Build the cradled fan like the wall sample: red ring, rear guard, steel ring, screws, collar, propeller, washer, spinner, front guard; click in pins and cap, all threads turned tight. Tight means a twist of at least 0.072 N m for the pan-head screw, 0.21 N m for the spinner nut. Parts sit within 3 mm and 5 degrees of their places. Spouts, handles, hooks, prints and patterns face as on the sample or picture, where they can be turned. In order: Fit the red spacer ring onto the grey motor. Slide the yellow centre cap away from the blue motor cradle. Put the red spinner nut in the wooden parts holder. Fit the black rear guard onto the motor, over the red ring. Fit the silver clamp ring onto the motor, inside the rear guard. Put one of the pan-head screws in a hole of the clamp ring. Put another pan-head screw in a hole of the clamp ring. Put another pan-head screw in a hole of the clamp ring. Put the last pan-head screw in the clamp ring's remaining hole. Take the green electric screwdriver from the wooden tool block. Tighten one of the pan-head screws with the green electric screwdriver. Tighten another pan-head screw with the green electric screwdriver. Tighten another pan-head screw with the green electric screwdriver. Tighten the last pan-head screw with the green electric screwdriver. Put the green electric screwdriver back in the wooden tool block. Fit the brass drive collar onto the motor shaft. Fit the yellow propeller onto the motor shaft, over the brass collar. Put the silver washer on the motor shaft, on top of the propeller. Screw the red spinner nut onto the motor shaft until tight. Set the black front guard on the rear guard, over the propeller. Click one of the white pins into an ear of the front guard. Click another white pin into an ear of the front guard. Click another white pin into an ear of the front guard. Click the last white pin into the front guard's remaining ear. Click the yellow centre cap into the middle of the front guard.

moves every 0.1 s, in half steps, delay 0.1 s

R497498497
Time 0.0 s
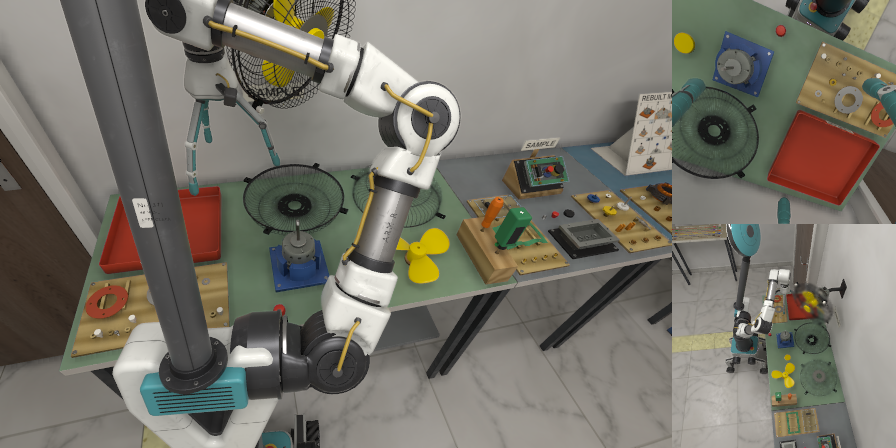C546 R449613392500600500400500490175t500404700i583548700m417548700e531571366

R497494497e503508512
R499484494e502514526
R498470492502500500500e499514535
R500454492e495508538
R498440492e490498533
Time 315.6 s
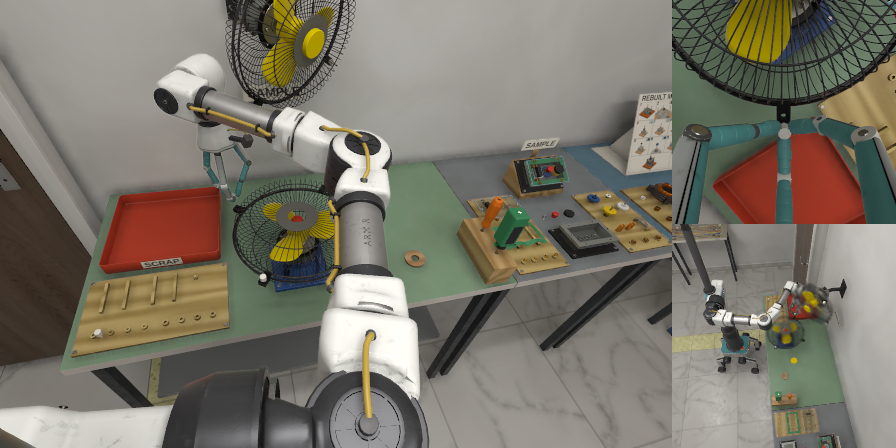C546 R441656415507600497422504437008t500490698i509506699m491505699e510592363

hold
R501504496
R505510495
R505514495
R503514495
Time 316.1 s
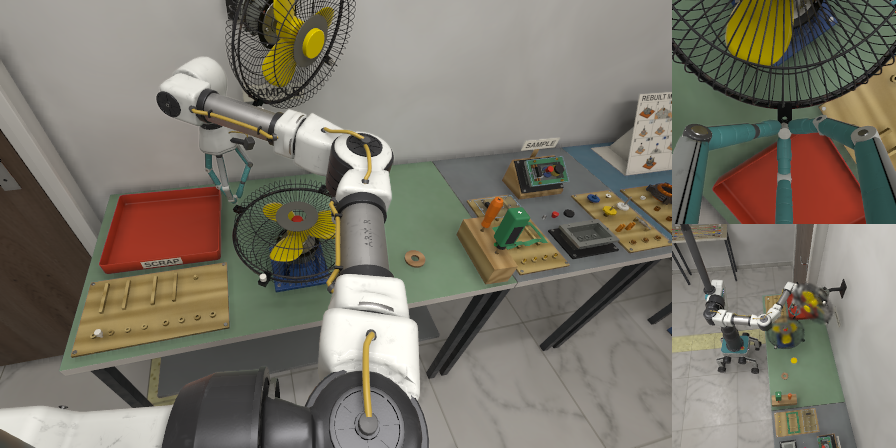C546 R441657415507600497422504437008t500490698i509506699m491505699e511593363

R499512496
R497512497i480488491
R498510499
R498508499
R498508499
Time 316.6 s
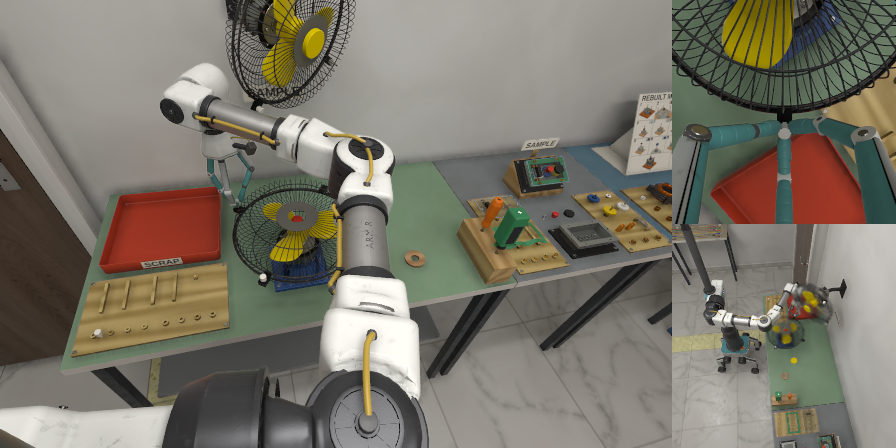C546 R442660414508600497422504437008t500490698i509506699m491505699e512594363

R497508497
R496512499
R494516500
R490520501
R490524501
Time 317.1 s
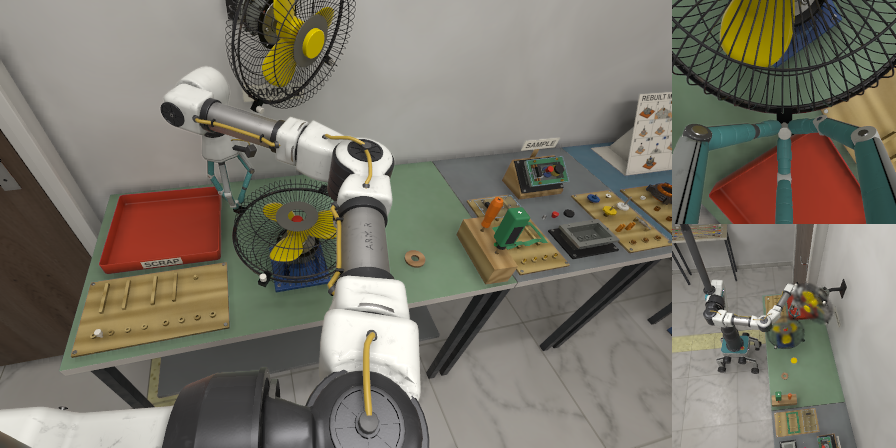C546 R442661415507600497422504437008t500490698i509506699m491505699e512595363

R490526501
R492526500
R496520499
R498514499
hold
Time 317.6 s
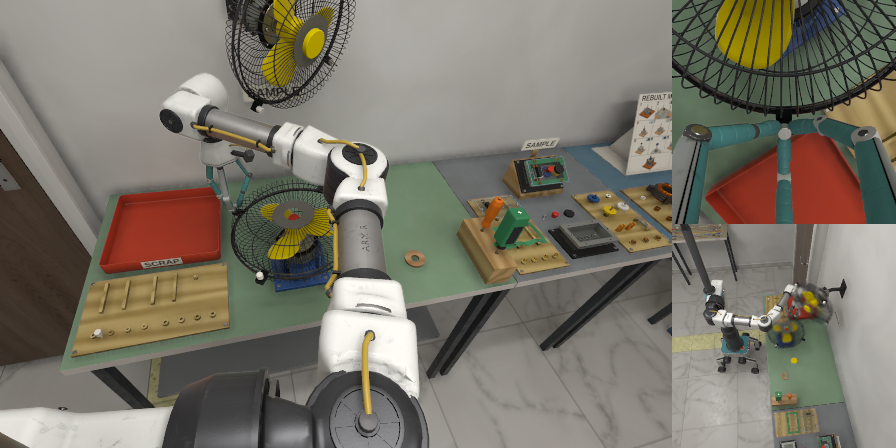C546 R440665415507600497422504437008t500490698i509506699m491505699e510597363

hold
R500514498
R500520498
R500524498t500513496i480488491m521489491
R500526498
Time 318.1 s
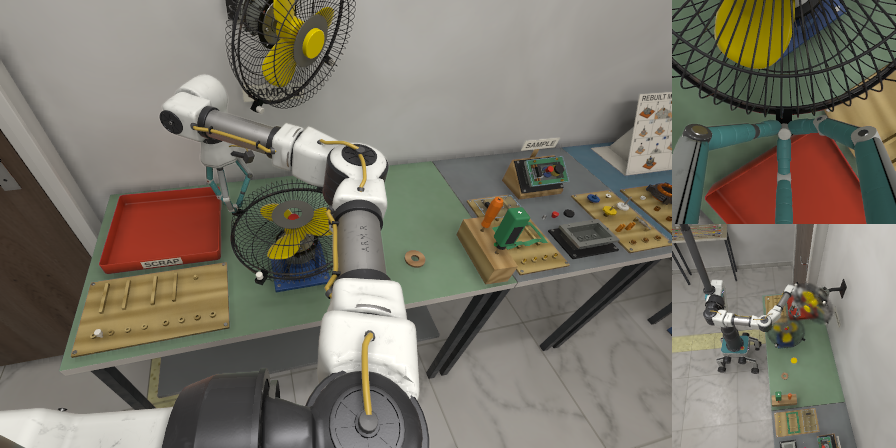C546 R440666415507600498422504437008t500490698i509506698m491505699e510598363

R500524498498500500500
Rt500515495i482488492m520488491
hold
hold
R500506498e502496500
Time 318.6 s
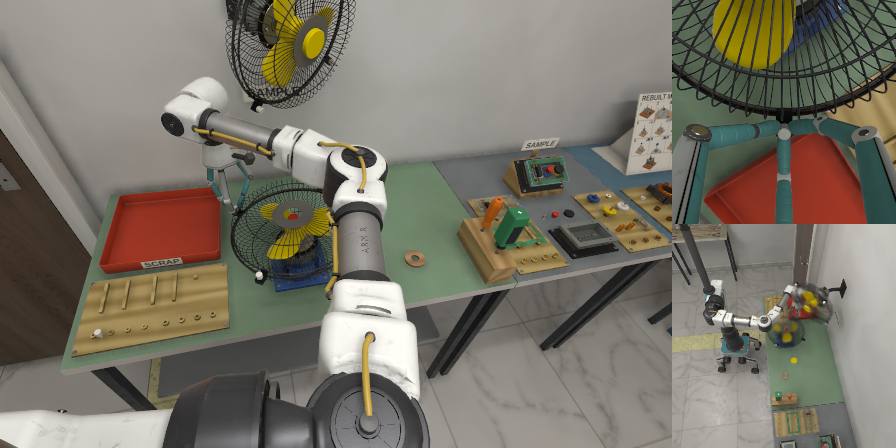C546 R440667415507600497422504437008t500490698i509506698m491505699e510599363

R500496498
R503488495
R507482494
R508478492
R509476494
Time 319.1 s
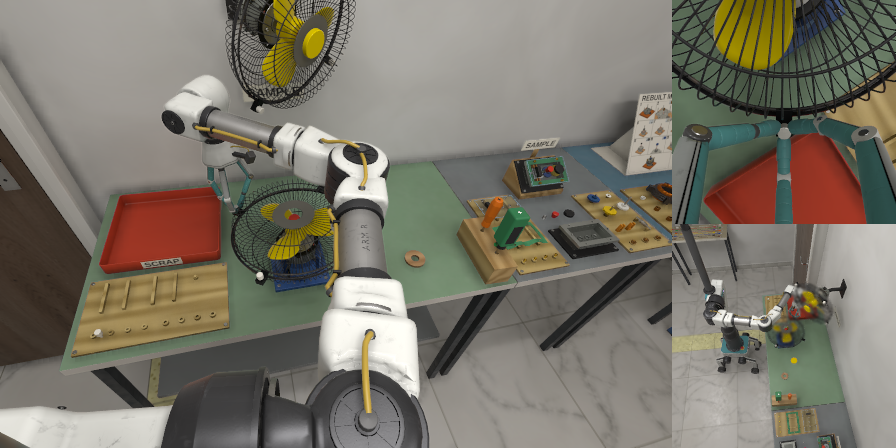C546 R441666415507600497422503437008t500490698i509506698m491505699e510597363

R505482495
hold
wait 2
Rt500512496i485492494m515492494
R495492497t500504498i495497498m505497498
R493484498t500499500i501500500m499500500
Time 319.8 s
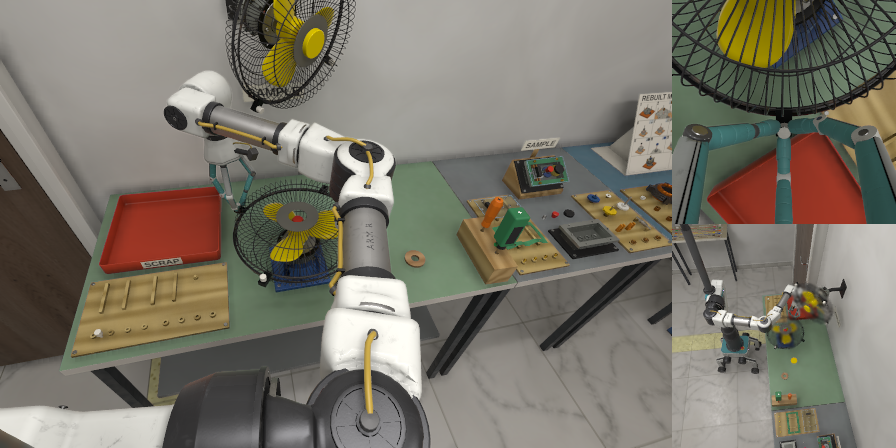C546 R442663414507600497422503437008t500489699i509506699m491505699e512596363

R493474498t500499500i501501500m499501500
R494458500t500499500i501501500m498501500
R494448500t500499500i501501500m498502500
R496458499t500497500i502501500m496503500
R495474497t500497500i502501500
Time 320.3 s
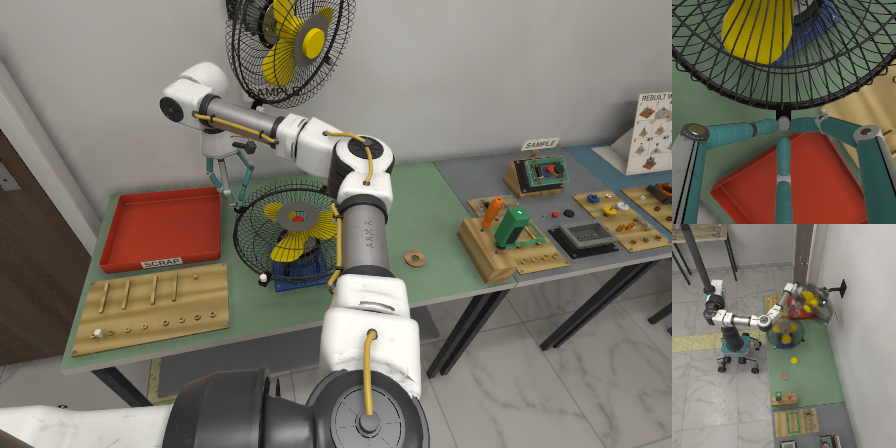C546 R442658415507600497422503437014t500487699i512507699m489506699e511593363

Ri502501500m497501500
Rt500499500m499501500
hold
R500498498t500499500
R497500495t500498500i502501500m499500500
R480508478
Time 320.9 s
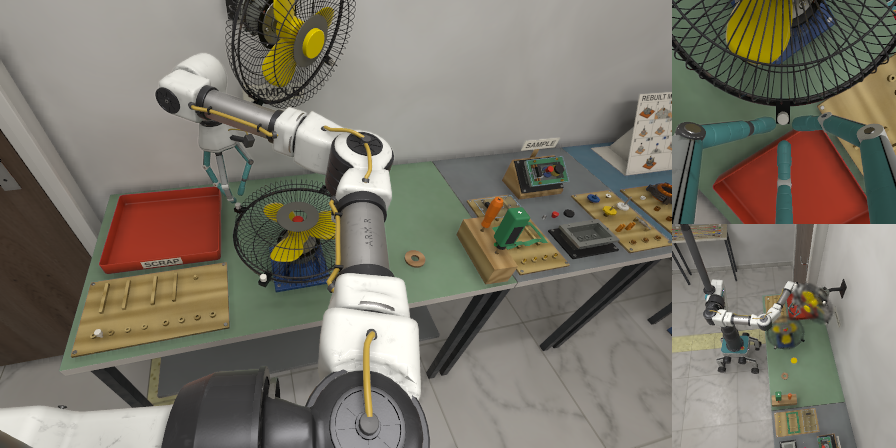C546 R441655415507600497422503437021t500483699i514508699m486509699e511592363

R460518457
R437528429500498502500e484516502
R420536413e481520499
R411542401501498504500e471522501
R405544394
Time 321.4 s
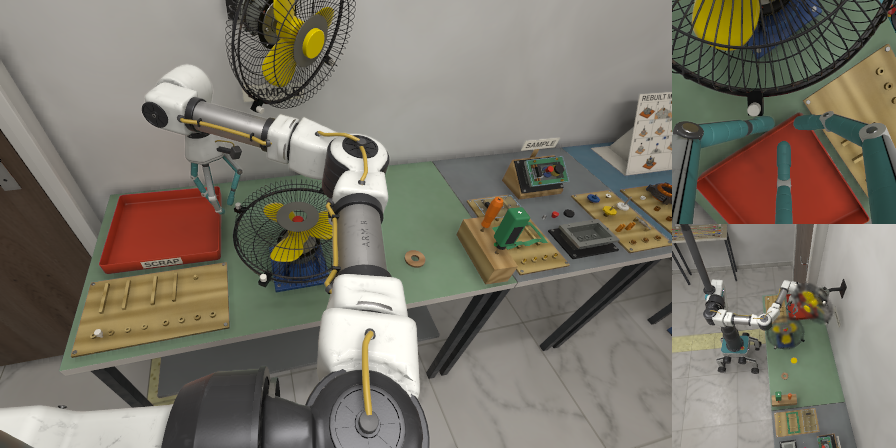C546 R433659406507600497423503437024t500482699i516509699m485509699e509594363

R403546393501500504500
R402546391501500504500
R402546391
R402546391501498504500
R400546391
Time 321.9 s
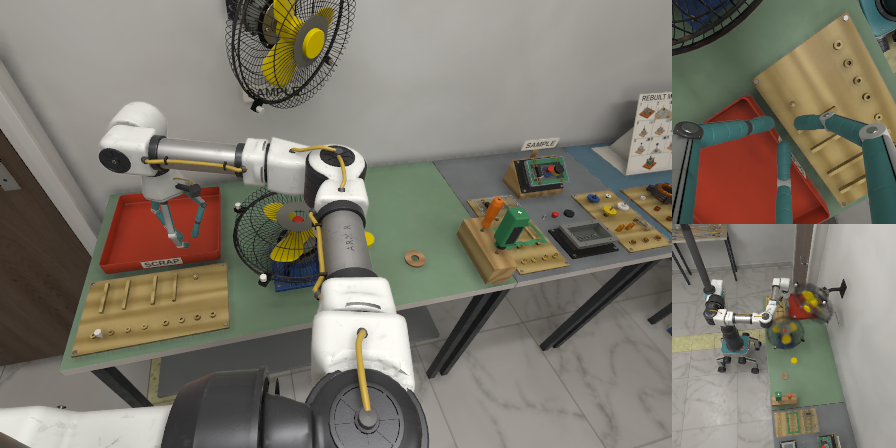C546 R415668386504600498423502436024t500482699i516509699m485509699e500599363

R400546391501498504500
R400544391e421526483
R402546391501500504500
R403546393501500504500
R403546395
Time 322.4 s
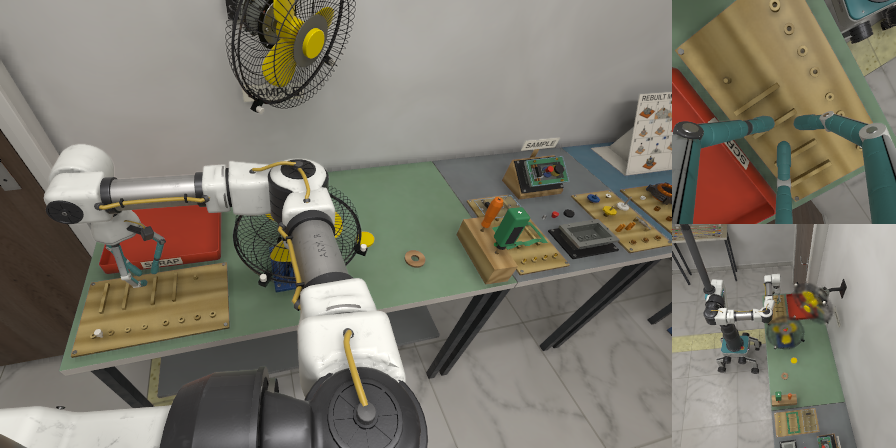C546 R395678365503600499423501436024t500482699i516509699m485509699e485605360

R408544399501498504500
R417538408
R431532423
R447524439
R465514461500500502500
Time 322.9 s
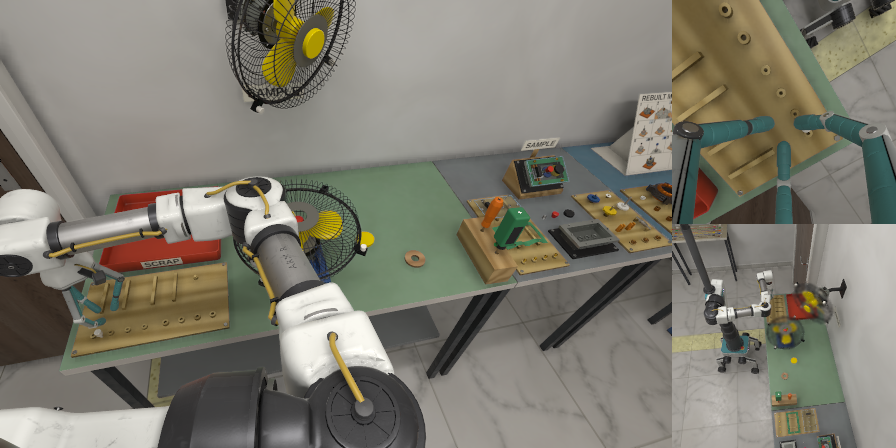C546 R378686346501600500424500435024t500482699i516509699m485509699e469611354

hold
hold
hold
hold
R500520498
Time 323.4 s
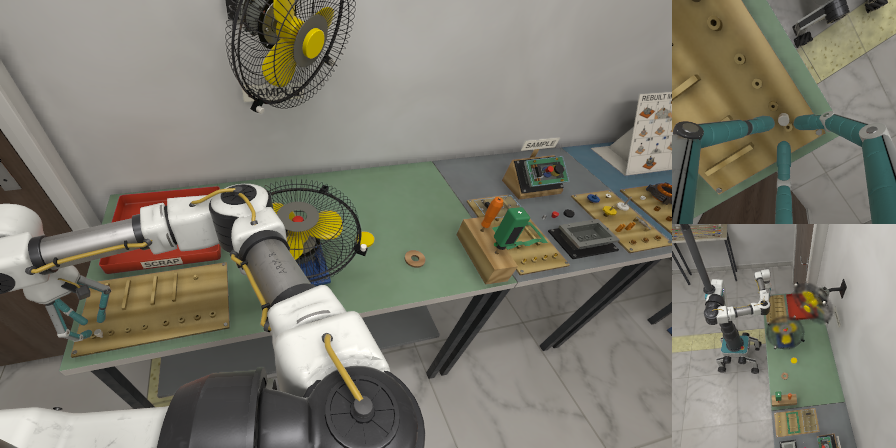C546 R373688341500600500424500435024t500482699i516509699m485509699e465613352

R501540498
R501552498
R500548498
R500532498
R500516498
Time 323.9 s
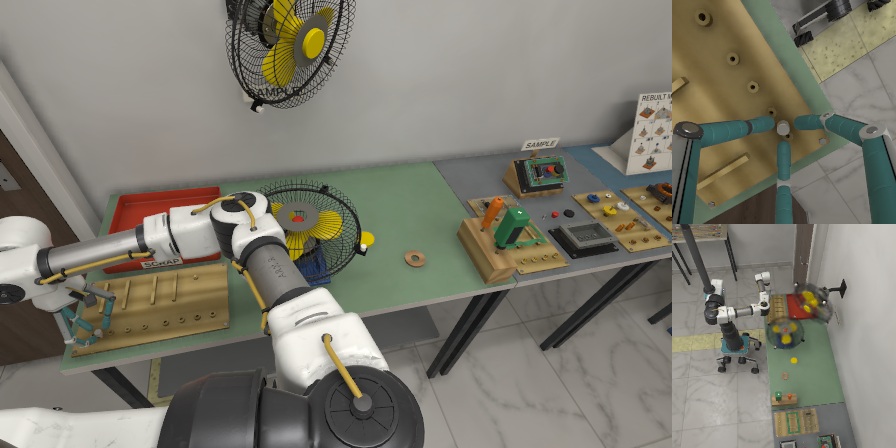C546 R373696341500600499424500435024t500482699i516509699m485509699e465616351

hold
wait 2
Rt500501500i499499500m502499500
Rt500504500i497498500m504498500
hold
Rt500504500i497498500m504498500
